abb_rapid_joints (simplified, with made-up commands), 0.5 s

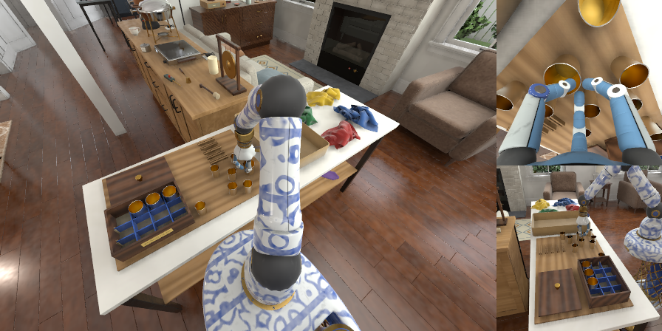R joints 37 36 17 106 -15 40 -123, 475 -187 71, 0 0 -100, -37 93 0, 13, tips 0 -15 146, 13 7 147, -13 8 147. Torso joints 536. Base. Camera 4 108 756, 53 -35 -77, -55 -83 0
MoveAbsJ [37.2,36.0,16.6,106.1,-15.5,39.9,-123.2], v10, fine, tool0;
g_MoveTo 13.3;
Set_thumb [0.0,-14.6,146.4];
Set_index [12.6,7.2,146.7];
Set_middle [-12.8,7.6,146.5];
Set_torso [536.0];
Set_base [0.0,0.0,0.0];

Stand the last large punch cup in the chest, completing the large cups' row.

MoveAbsJ [37.0,36.7,16.3,106.3,-15.8,39.0,-122.9], v20, fine, tool0;
g_MoveTo 1.5;
Set_thumb [0.0,-13.2,146.5];
Set_index [7.7,4.9,147.1];
Set_middle [-4.4,2.3,146.8];
Set_base [0.0,0.1,0.0];
